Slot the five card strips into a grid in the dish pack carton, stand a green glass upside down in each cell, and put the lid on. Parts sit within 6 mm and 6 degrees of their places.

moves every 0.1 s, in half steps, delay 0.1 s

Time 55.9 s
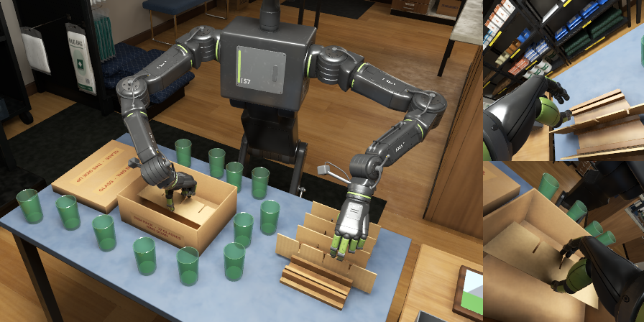C537 R463728503501600502550498587061t515508625i524583625m506586625r490542558l478541553e426657548 L572707436495600491534510593020t515471624i524436625m506436625r490460566l478461559e639647519

R502474504
R500474506
R499474504
R499474504
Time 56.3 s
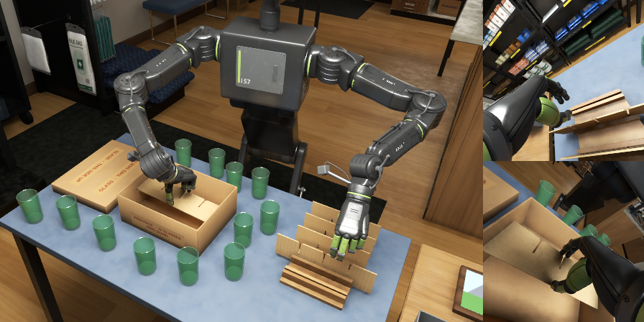C537 R463722503501600502550498587061t515508625i524583625m506586625r490542558l478541553e425654548 L572707436495600491534510593020t515471624i524436625m506436625r490460566l478461559e639647519

R500476506
R500476506
R499474504500502500500
R499474504
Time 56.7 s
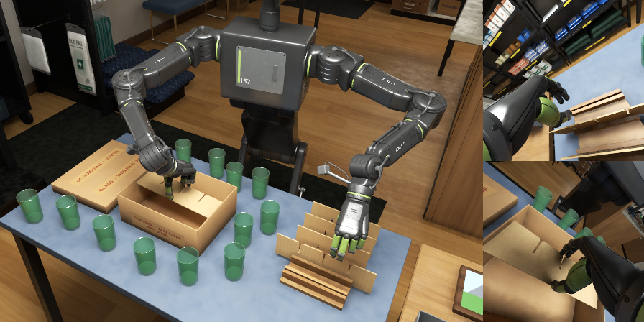C537 R463715503501600502550498586061t515508625i524583625m506586625r490542558l478541553e424651549 L572707436495600491534510593020t515471624i524436625m506436625r490460566l478461559e639647519

R500474506
R500474506
R499474504
R499476504
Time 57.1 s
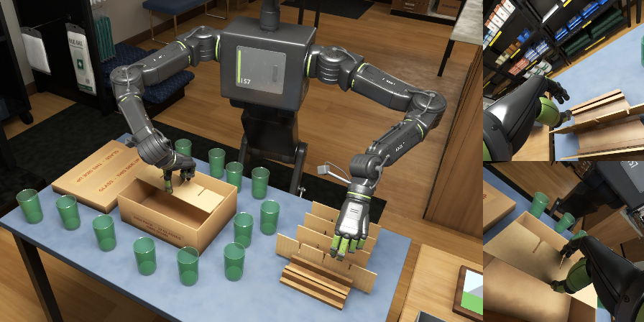C537 R463710503501600502551498586061t515508625i524583625m506586625r490542558l478541553e423648549 L572707436495600491535510593020t515471624i524436625m506436625r490460566l478461559e639647519

R500476506
R500480506
R500486506
R499494504
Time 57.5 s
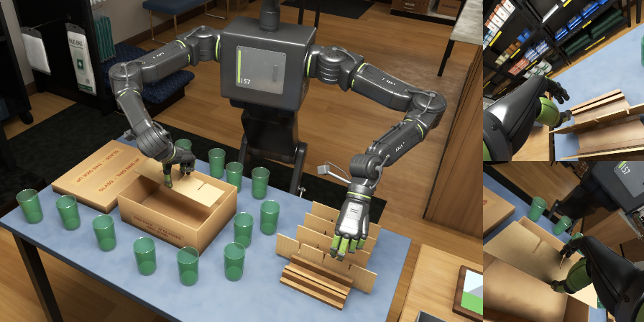C537 R463704503501600502551498586061t515508625i524583625m506586625r490542558l478541553e422646549 L572707436495600491534510593020t515471624i524436625m506436625r490460566l478461559e639647519

hold
hold
hold
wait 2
R502500507
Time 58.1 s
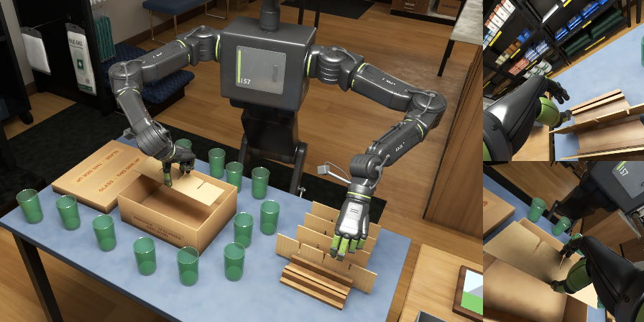C537 R462703503501600502551498586061t515508625i524583625m506586625r490542558l478541553e422646549 L572707436495600491535510593020t515471624i524436625m506436625r490460566l478461559e639647519

hold
hold
hold
R500490506 L496496507
R500478506 L493490510501498501500
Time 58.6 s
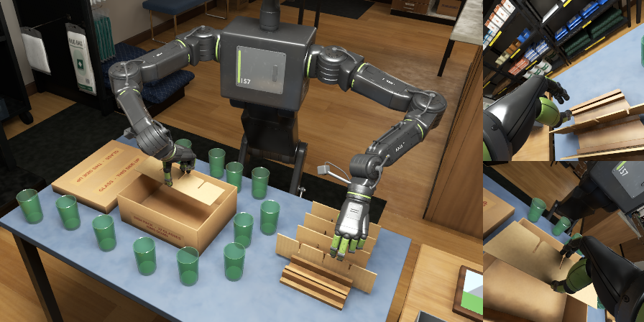C537 R463703503501600502551498586061t515508625i524583625m506586625r490542558l478541553e422646549 L572707436495600491535510593020t515471624i524436625m506436625r490460566l478461559e639647519

R500462506 L492482514
R500452506 L489478517501498501500
R500448506e522470477 L488476519503498503500
R500448506e525462477 L489476517503498503500
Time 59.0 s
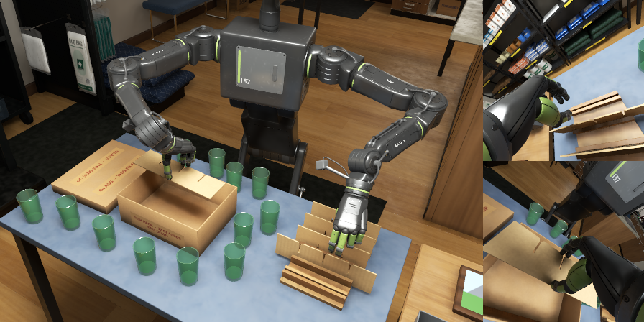C537 R463695503501600502551498586061t515508625i524583625m506586625r490542558l478541553e422642549 L570703438495600492533509594020t515471624i524436625m506436625r490460566l478461559e640646519

R500446506e524466481 L489476517504498501500
R500448506e525472480 L488476516504498501500
R502456504500504497500e525476480 L486478517503498503500
R507460501498508493500e522480482 L486472517501496501500
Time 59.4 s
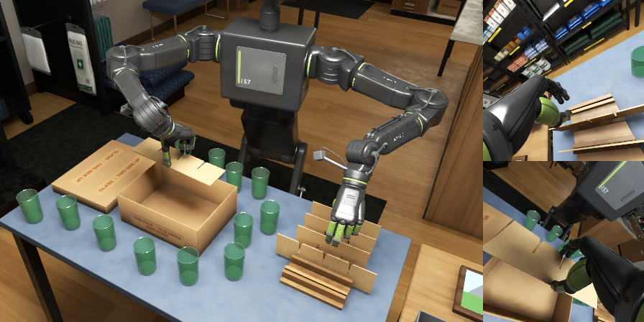C537 R463684503501600502551498586061t515508625i524583625m506586625r490542558l478541553e422633550 L568698441493600496532506595020t515471624i524436625m506436625r490460566l478461559e640645519

R511478500494514489500 L488478519504496501500
R517488500490520485500 L486476517503498503500
R520494499490524482500 L488476516503498503500
R518496498491524480500 L489476517503498503500
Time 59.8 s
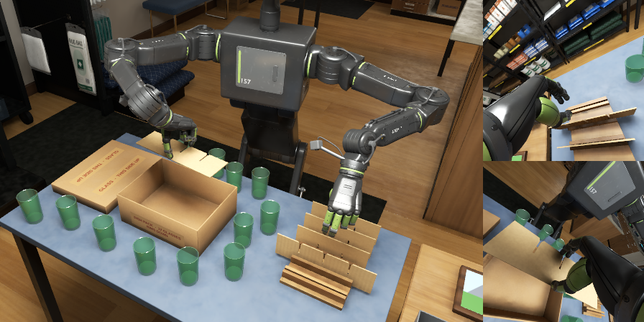C537 R466677502509600497559497581061t515508625i524583625m506586625r490542558l478541553e419629553 L565693444491600497529505595020t515471624i524436625m506436625r490460566l478461559e640643519

R518496498491524480500 L488476519503498503500
R521496498490524482500 L489476517
R521496498490524482500 L488476516501498501500
R520496499490524482500 L489476517503496503500
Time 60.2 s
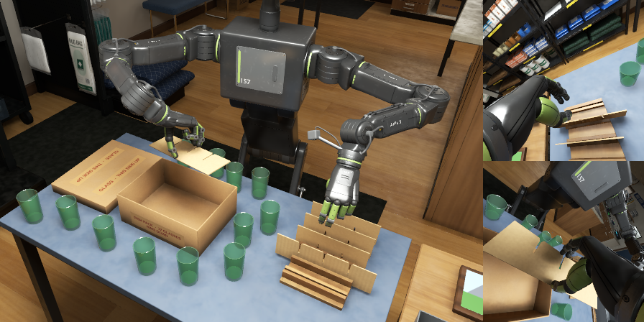C537 R472676500523596486574492567061t515508625i524583625m506586625r490542558l478541553e413632559 L562687447490599499527504596020t515471624i524436625m506436625r490460566l478461559e640642519

R520496499490524482500 L489476517503496503500
R521494498490524482500 L489476517504498501500
R521496498490524482500 L488476516504498501500
R521496498490522482500 L488476516503498503500
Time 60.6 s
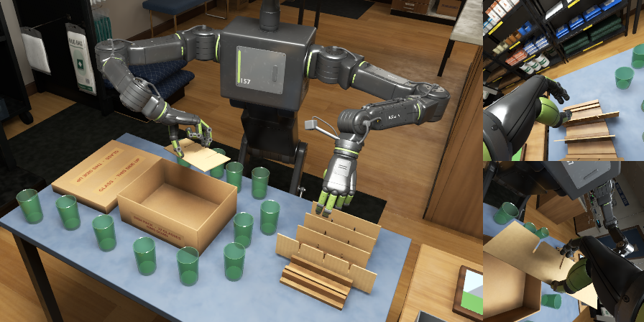C537 R477674499532591474583486553061t515508625i524583625m506586625r490542558l478541553e409636566 L560681450488599502525501597020t515471624i524436625m506436625r490460566l478461559e639641518

R521496498490524482500 L489476517503498503500
R523496499490524482500 L489476517503498503500
R521496501490524482500 L489476517503498503500
R521496498488524481500 L489476517503496503500
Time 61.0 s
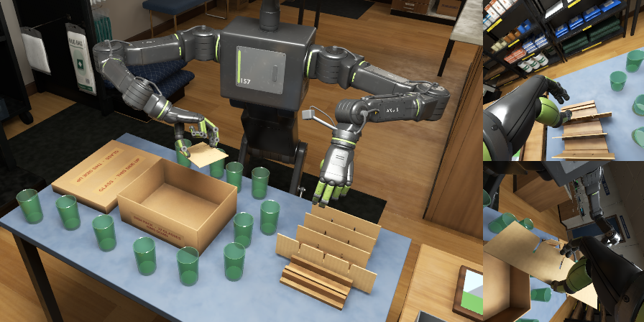C537 R482673497538584461589478539061t515508625i524583625m506586625r490542558l478541553e405639572 L557676453486599504523500597020t515471624i524436625m506436625r490460566l478461559e638639517

R523498499490524482500 L489476517
R524498498490524482500 L488476516501498501500e472488474
R524496498490524482500 L488476516503498503500
R524496498490524482500 L489476517504498501500
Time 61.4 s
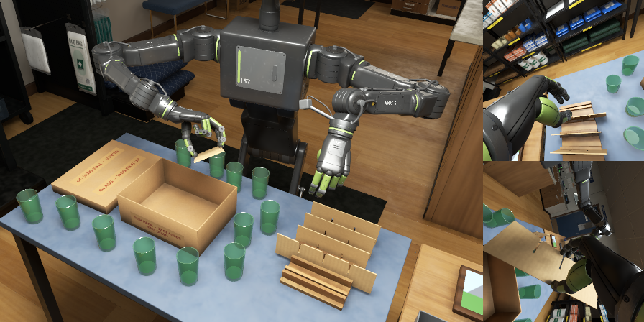C537 R487672495541575447591467524061t515508625i524583625m506586625r490542558l478541553e403643577 L555670456484599505521499598020t515471624i524436625m506436625r490460566l478461559e637637516

R523496499490524482500 L489476517504498501500
R524496498490524482500 L489476517503498503500
R524496498488524483500 L489476517503496503500
R525496499488524483500 L489476517503496503500
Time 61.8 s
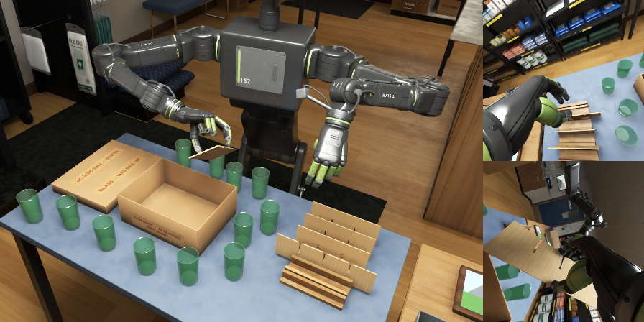C537 R492670493540565435589456510061t515508625i524583625m506586625r490542558l478541553e402645580 L552665459483598507519496598020t515471624i524436625m506436625r490460566l478461559e636635515

R528496499490522482500 L489476517503498503500
R530494498490522482500 L489476517503498503500
R530494498490524482500 L489476517503498503500
R530492498488524483500 L488476516503498503500
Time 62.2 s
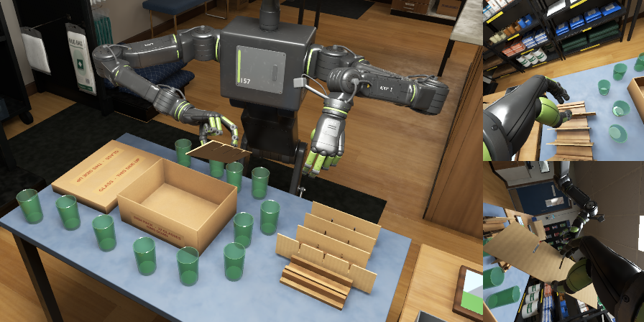C537 R498669492536554424583444499061t515508625i524583625m506586625r490542558l478541553e403644578 L550660463481598509517494598020t515471624i524436625m506436625r490460566l478461559e634633513

R530494498488524483500 L488476516503498503500
R530494498490524482500 L489476517503498503500
R528496499490524482500 L489476517503498503500
R527494498490526482500 L489476517503498503500
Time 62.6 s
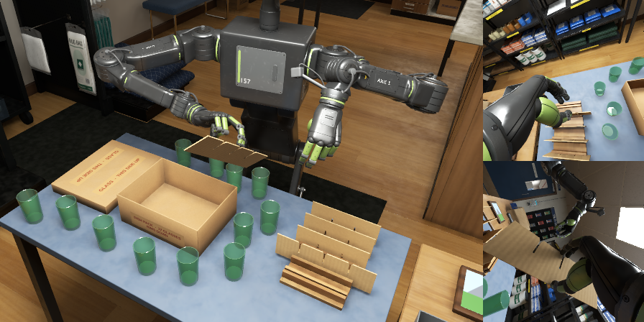C537 R503667490527544414573433489061t515508625i524583625m506586625r490542558l478541553e406648571 L547654465479597511516493598020t515471624i524436625m506436625r490460566l478461559e632631512

R527494498490526482500 L489476517504496501500
R528496496488524483500 L489476517
R528496496488524483500e544548454 L489476517503498503500
R527494498490524482500e547546456 L489476517503498503500
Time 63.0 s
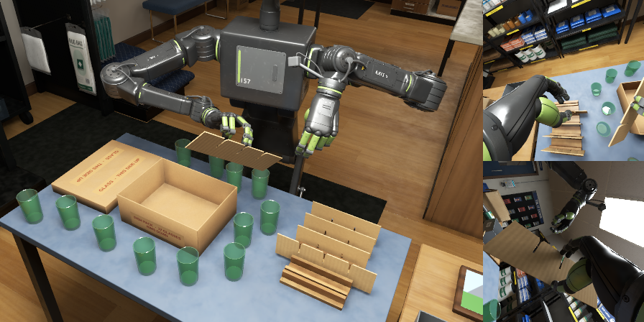C537 R508666488516534407560423481061t515508625i524583625m506586625r490542558l478541553e415659561 L545649469478597513514490599020t515471624i524436625m506436625r490460566l478461559e630629510

R530496498490524482500e553550459 L488474519503498503500
R528496496488524483500e558550462 L486474517503498503500
R528496496488524483500e561548464 L486476517503498503500
R527496498490524482500e564546470 L488476519503498503500
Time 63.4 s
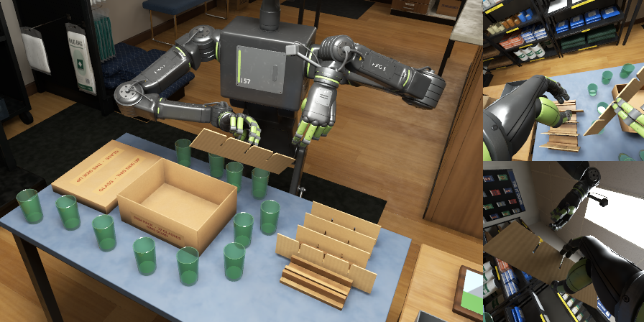C537 R513665486504527404547415478061t515508625i524583625m506586625r490542558l478541553e424668554 L543644471475596514512489599020t515471624i524436625m506436625r490460566l478461559e628626509

R527496498490524482500e566542474 L488476519503498503500
R527496498488522483500e566536477 L486478517503498503500
R521498501491518489500 L488494516501498501500
R514498502494512492500 L485514516
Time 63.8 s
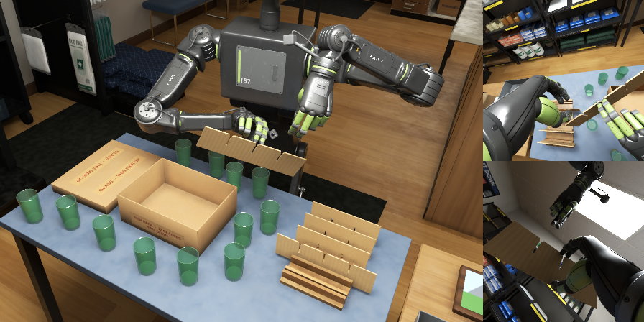C537 R519663485489519403529407478061t515508625i524583625m506586625r490542558l478541553e442680548 L540639474473595516511486599020t515471624i524436625m506436625r490460566l478461559e625624508

L483534515
L483544515e487516488
R499502504500500500500 L486540512
L490528510
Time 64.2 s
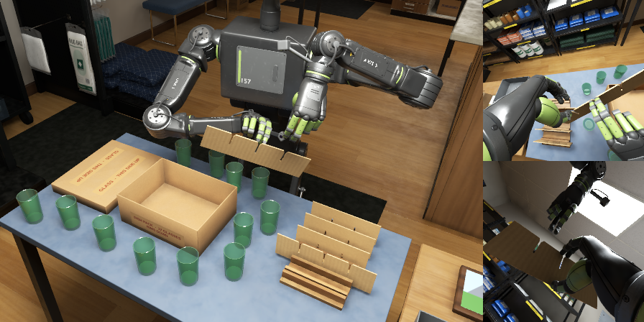C537 R520663484485518403526406478061t515508625i524583625m506586625r490542558l478541553e444681547 L537645476473595516511486598020t515471624i524436625m506436625r490460566l478461559e625625507

L495516509
hold
hold
hold
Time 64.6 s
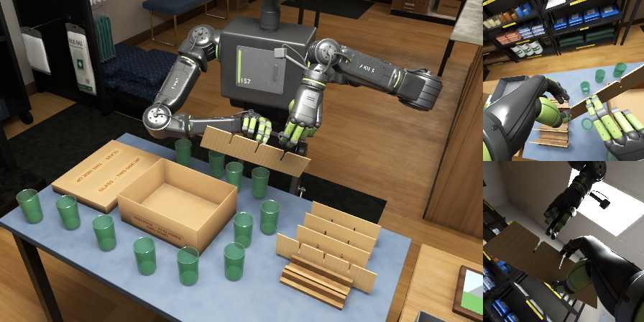C537 R520663484485518403526406478061t515508625i524583625m506586625r490542558l478541553e445681547 L536649477473595516511486598020t515471624i524436625m506436625r490460566l478461559e625627507

hold
R500500503
L496498504
L494496506
L494496506
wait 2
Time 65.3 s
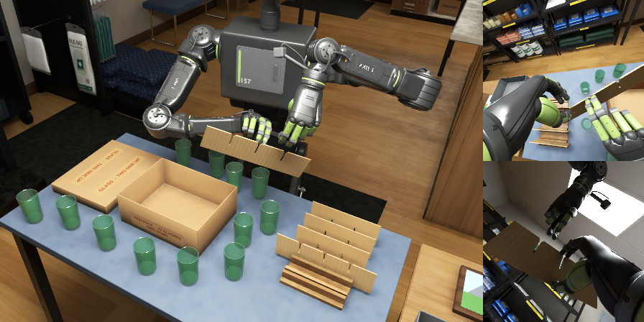C537 R520663484485518403526406478061t515508625i524583625m506586625r490542558l478541553e445681547 L536649477473595516511486598020t515471624i524436625m506436625r490460566l478461559e624626507

hold
L499506504
L497512503
L494518503501502501500
L492524503
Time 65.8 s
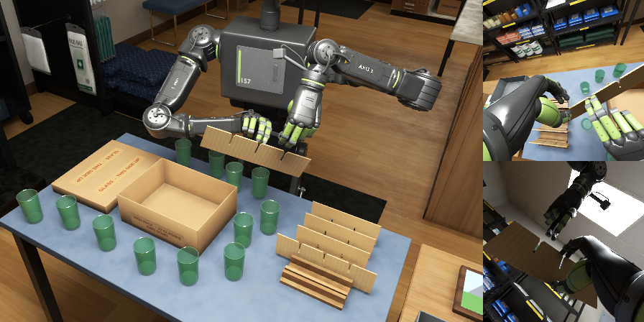C537 R520663484485518403526406478061t515508625i524583625m506586625r490542558l478541553e445681547 L535650477473595516511486598020t515471624i524436625m506436625r490460566l478461559e625627507

L492526503
L493524504499502501500
L493522507
L493520507t500496500i500505500m500504500
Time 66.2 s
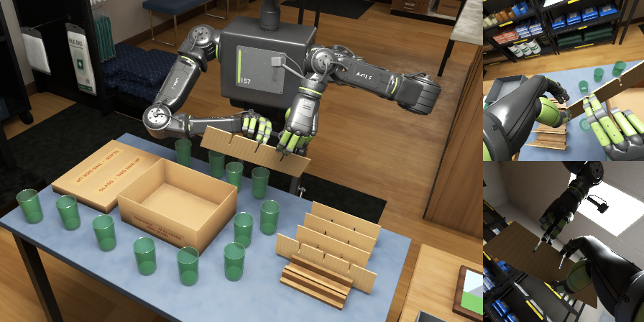C537 R520663484485518403526406478061t515508625i524583625m506586625r490542558l478541553e445681547 L534656477473595517512486598020t515471624i524436625m506436625r490460566l478461559e625630507

L493518507
L493516507t500496500i500505500m500504500
L493510507t500496500i500506500m500504500
Lt500496500i500505500m500504500
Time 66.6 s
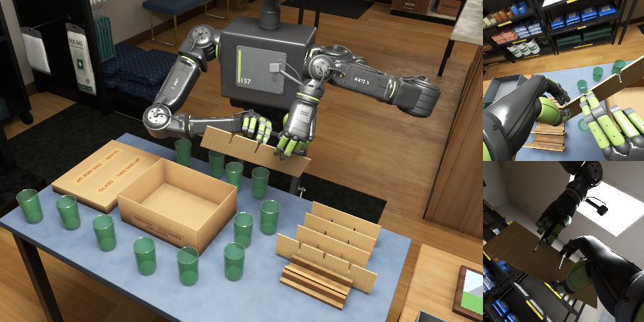C537 R520663484485518403526406478061t515508625i524583625m506586625r490542558l478541553e445681547 L533660477472595517512486598011t515467624i524441626m506440625r490460566l478461559e625631506

L497502506t500496500i500506499m500504500
Lt500496500i500506499m500504500
L499500504t500496500i500504500m500504500
Lt500501500i499499500m500504500
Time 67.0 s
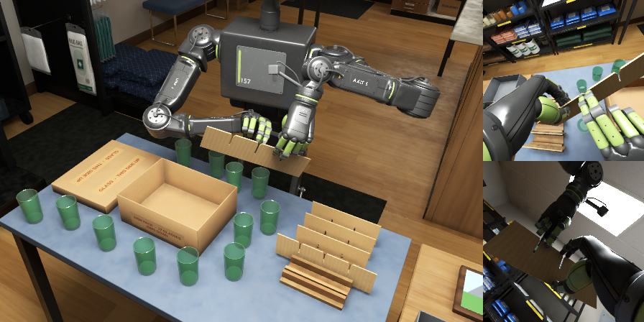C537 R520663484485518403526406478061t515508625i524583625m506586625r490542558l478541553e445681547 L533660477472595517512486598002t515463624i525447625m506445625r490460566l478461559e625631506

Lt500497499i499502499m500500499
Lt501492497i498504498m500501498r500500498l501499498
Lt502487496i498506498m500503498r500500497
Li498506498l501500497
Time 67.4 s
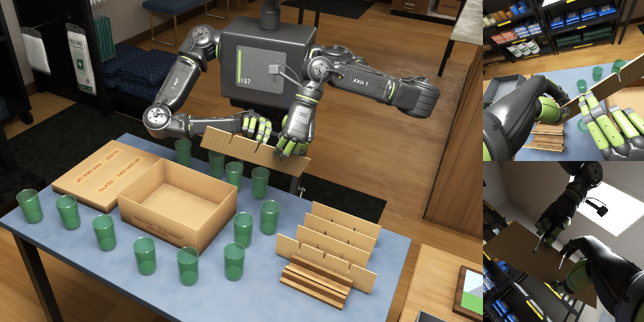C537 R520663484485518403526406478061t515508625i524583625m506586625r490542558l478541553e445681547 L533660477472595517512486598000t515462624i524447625m506446624r490460566l479461559e625631506

Lt501489496i499507497m499505498r500500497l500500497
Lr500500497
Lr500500497l500500498
Lt501489496i498507498r500500497l501499498
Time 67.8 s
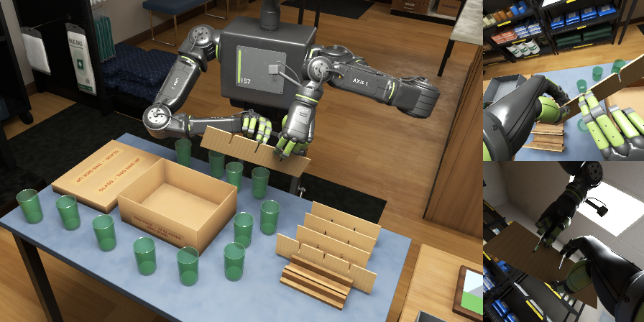C537 R520663484485518403526406478061t515508625i524583625m506586625r490542558l478541553e445681547 L533660477472595517512486598000t515461624i524447625m506447624r490460561l479460555e625631506

hold
Rt500499500i500503501m500502500r500499501l501499501 Lr500499497l500499498
Rt500491500i500511501m500509500r500500502l501499503
Rt500486500i500513500m500514500r500497504l500500504
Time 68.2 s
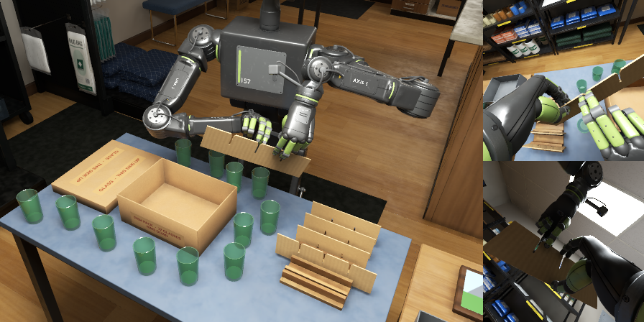C537 R520663484485518403526406478063t515508625i524585626m506586625r490542559l478541554e445681547 L533660477472595517512486598000t515461624i524448626m506447624r490460558l479459553e625631506

Rt500487499i500513499m500512500r501497504l500499505 Lr499499499l500499498
Rt500493499r500498504
Rr500500502
Lt501489496r500498499
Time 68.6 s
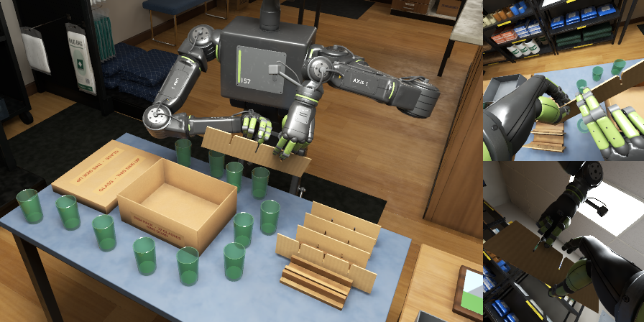C537 R520663484485518403526406478090t515494624i524599625m506600626r490539563l478540559e445681547 L533660477472595517512486598000t515461624i524448626m506447624r490459557l478458551e625631506

Rr500501501
hold
Rr500501501
hold
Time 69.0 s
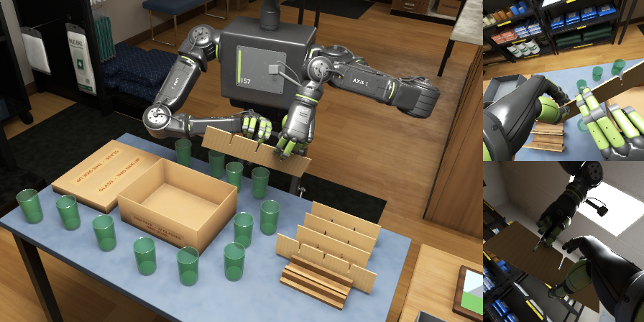C537 R520663484485518403526406478092t515494624i524600625m506600625r490540566l478539559e445681547 L533660477472595517512486598000t515461624i524448626m506447624r490457556l478458551e625631506

Rr500500501
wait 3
R500500506
R502498516
R504498525 Lt500489496m500503499
R507496539
R508492552e499502501
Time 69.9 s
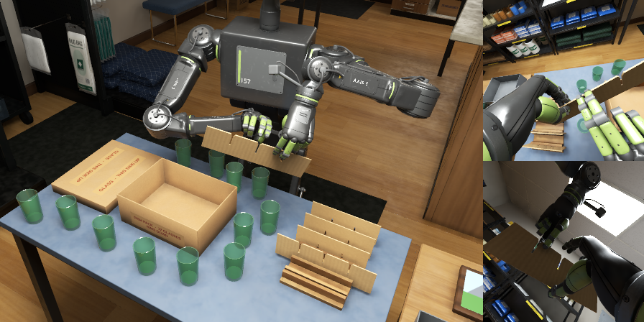C537 R520662487485518403526406478092t515494624i524600625m506600625r490540566l478539559e445682548 L533660477472595517512486598000t514461624i523448625m506447625r490457556l478458551e625631506

R507490556e501502501
R509490555e500504503
R507494545e500502503
R505496532
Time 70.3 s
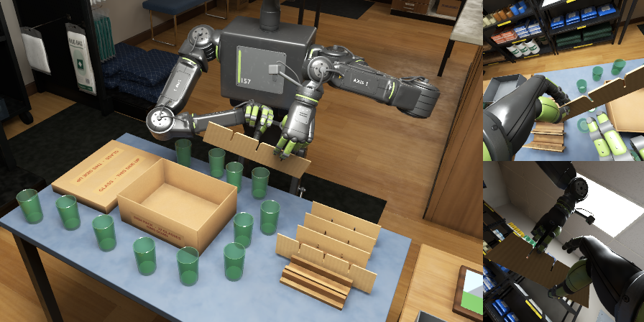C537 R522660497485518403525406478092t515494624i524600625m506600625r490540566l478539559e447684548 L533660477472595517512486598000t514461624i523448625m506446625r490457556l478458551e625632506

R502498518
L499500504
R502502504
hold
hold
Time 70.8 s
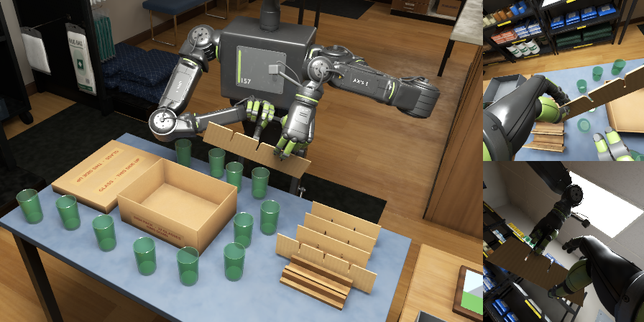C537 R522659501485518403525406478092t515494624i524600625m506600625r490540566l478539559e448685548 L533660477472595517512486598000t514461624i523448625m506446625r490457556l478458551e625632506

hold
R502500507
hold
hold
R502502504
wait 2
Rt500513500i500487500m500489500
hold
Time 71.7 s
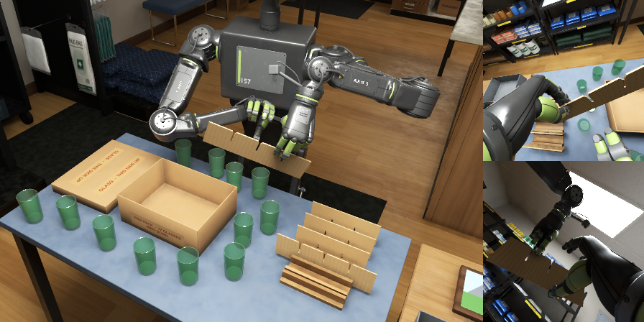C537 R523659501485518403525406478092t515494624i524600625m506600625r490540566l478539559e449685548 L533660477472595517512486598000t514461624i523448625m506446625r490457556l478458551e625632506

Rt500511500i500489500m500489500
Ri500499500m500498500r500500499
Ri500499500m500497500r500501500
hold
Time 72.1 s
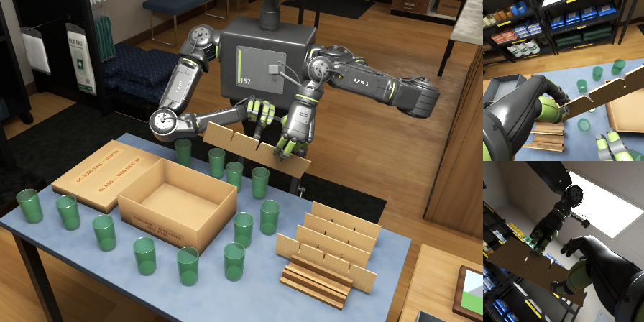C537 R523659501485518403525406478065t515507624i524587625m506587626r490540566l478539559e449685548 L533660477472595517512486598000t514461624i523448625m506446625r490457556l478458551e625632506

Rr500500501
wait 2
Ri499501500m500499500
Rt500496501i498505501m499488496
Rt500492501i495512501m499466479
Rt501488500i495513500m500461461 Lt502490497m500505498
Rt500486498i494512497m500472459
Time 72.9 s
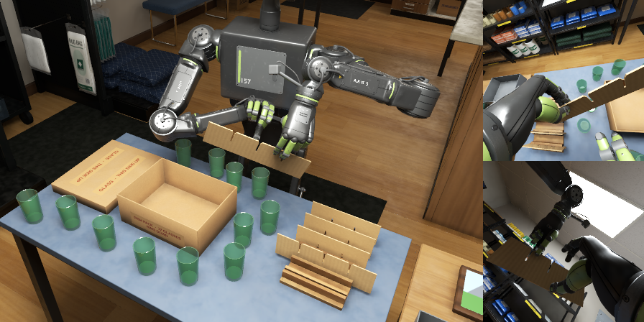C537 R523659501485518403525406478062t515499625i519599626m505554605r490540567l478539559e449685548 L533660477472595517512486598000t514461624i523448625m506446625r490457556l478458551e625632506

Rt500490498
Rt500493498
Rm501499494
Rm501500495
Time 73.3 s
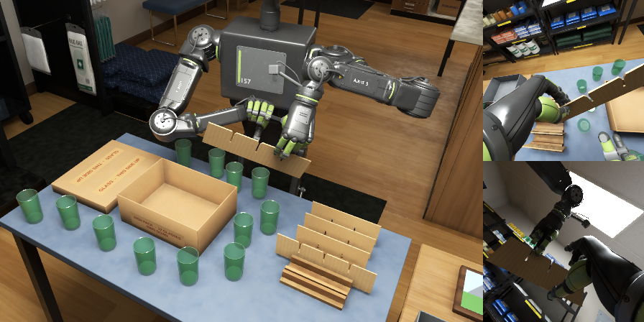C537 R523659501485518403525406478069t515489623i516601625m506543578r490540567l478539559e449685548 L533660477472595517512486598000t514461624i523448625m506447625r490457556l478458551e625632506

hold
L496500504
L489500503496504496500
L480502503490510488500
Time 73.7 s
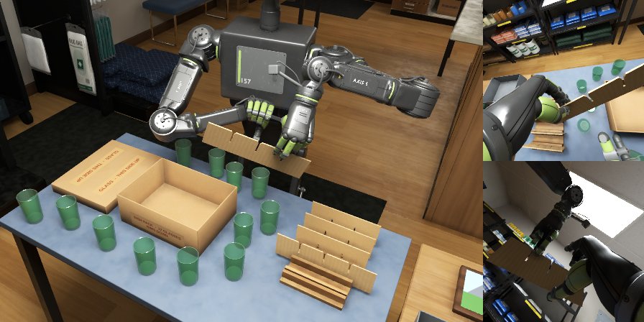C537 R523659501485518403526406478069t515488623i516601625m507543574r490540567l478539559e449685548 L532660477474595516513487598000t514461624i523448625m506447625r490457556l478458551e624631505

L470504502484514482500
L462506500480518481500
L459506500478520479500e437490471
L463506501480518478500e441486475
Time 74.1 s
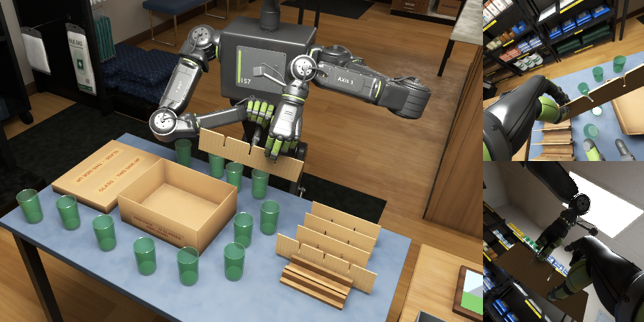C537 R522659501485518403525406478069t515488623i516601625m507543574r490540567l478539559e449685548 L525661476490599504525498597000t514461624i523448625m506447625r490457556l478458551e614628500

L473506502483512483500
L483504503488508489500
L492502506
hold
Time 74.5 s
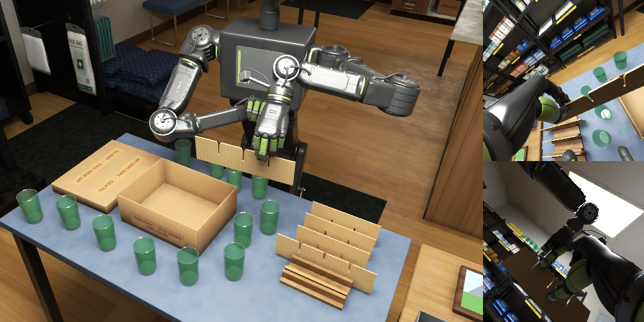C537 R522659501485518403525406478069t515488623i516601625m507543574r490540567l478539559e449685548 L522662475499600496532504595000t514461624i523448625m506447625r490457556l478458551e608626498

hold
hold
R497500506501500499500
R480502509505500489500
R456504511514500477500
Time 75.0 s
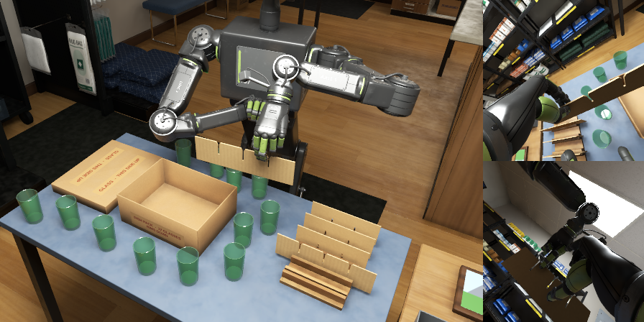C537 R521659502486521403522405476069t515488623i516601625m507543574r490540567l478539559e448686549 L522662475499600496532504595000t514461624i523449625m506447625r490457556l478458551e608626498

R430504513523498461500e435500540
R408504515530498448500e417496553
R406506515531500447500e414494562
R439506512519500466500e438490546
